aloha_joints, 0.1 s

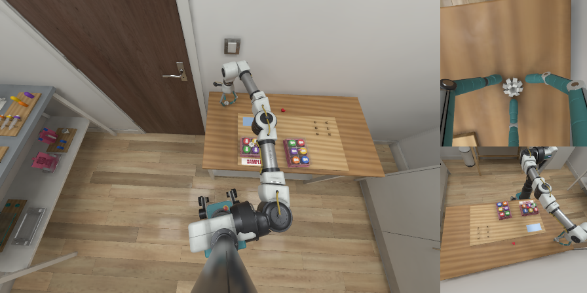R joints 99 17 -91 25 -90 87 -119, 807 -205 13, 7 0 -100, 60 -80 4, 46, tips 0 -29 199, 25 15 199, -26 15 199. Torso joints 252. Base. Camera 146 -18 899, 35 -7 -93, -21 -98 0
[1.727, 0.298, -1.587, 0.432, -1.563, 1.524, -2.083, 0.26, 0.000, -0.029, 0.199, 0.025, 0.015, 0.199, -0.026, 0.015, 0.199, 0.252, 0.000, 0.000, 0.000]

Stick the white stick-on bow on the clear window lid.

[1.729, 0.314, -1.587, 0.466, -1.566, 1.517, -2.057, 0.21, 0.000, -0.024, 0.199, 0.021, 0.013, 0.199, -0.022, 0.013, 0.199, 0.252, 0.000, 0.000, 0.000]
